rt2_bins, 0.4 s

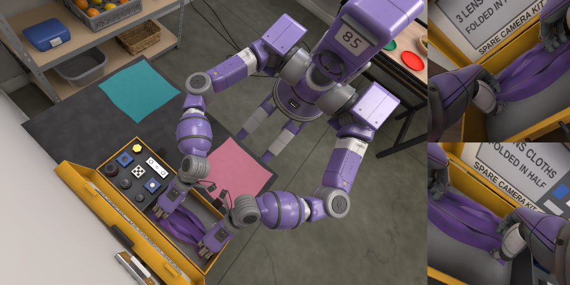R 693 -85 823, 1 0 -100, 100 1 1, 39, tips 15 22 123, 21 75 125, 4 78 124, -13 77 122. L 681 84 821, 2 0 -100, -100 -1 -2, 24, tips 16 -34 121, 21 -68 124, 4 -79 124, -13 -81 121. Base. Camera 801 -24 1663, -44 -13 -89, -64 74 21

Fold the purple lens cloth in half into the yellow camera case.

0 128 128 127 128 128 128 162 128 125 129 128 128 128 128 126 129 128 124 128 133 128 128 128 130 128 192 127 134 130 128 128 129 128 132 129 128 137 128 128 128 128
